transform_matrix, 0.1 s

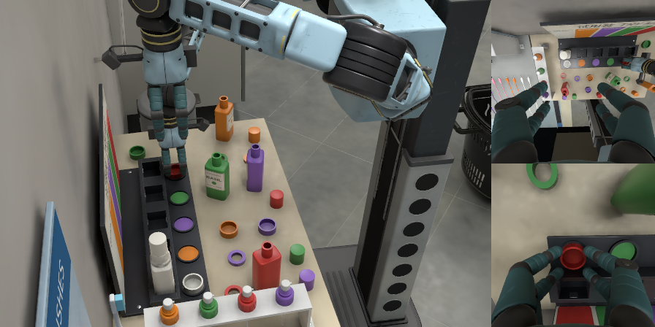R 489 -35 840, 0 0 -100, -6 100 0, 29, tips 19 -23 130, 19 23 130, -19 23 130, -19 -23 130. L 479 279 1221, 0 0 -100, 1 -100 0, 70, tips 19 42 131, 19 -44 131, -19 -44 131, -19 44 131. Base. Camera 460 1059 1789, -10 -75 -66, -99 13 0
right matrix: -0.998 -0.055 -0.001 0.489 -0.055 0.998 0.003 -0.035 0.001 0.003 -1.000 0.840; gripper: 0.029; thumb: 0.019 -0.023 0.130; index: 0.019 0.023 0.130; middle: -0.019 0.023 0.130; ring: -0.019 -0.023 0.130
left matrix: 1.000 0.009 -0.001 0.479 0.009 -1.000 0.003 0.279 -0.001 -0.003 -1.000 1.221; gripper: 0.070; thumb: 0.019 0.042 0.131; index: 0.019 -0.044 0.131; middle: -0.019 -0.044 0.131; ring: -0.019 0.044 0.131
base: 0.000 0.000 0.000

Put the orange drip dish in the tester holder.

right matrix: -1.000 -0.020 -0.002 0.494 -0.020 1.000 0.002 -0.040 0.002 0.002 -1.000 0.866; gripper: 0.035; thumb: 0.019 -0.027 0.131; index: 0.019 0.027 0.131; middle: -0.019 0.027 0.131; ring: -0.019 -0.027 0.131
left matrix: 1.000 0.017 -0.002 0.460 0.017 -1.000 0.001 0.259 -0.002 -0.001 -1.000 1.165; gripper: 0.051; thumb: 0.019 0.031 0.131; index: 0.019 -0.033 0.131; middle: -0.019 -0.033 0.131; ring: -0.019 0.033 0.131
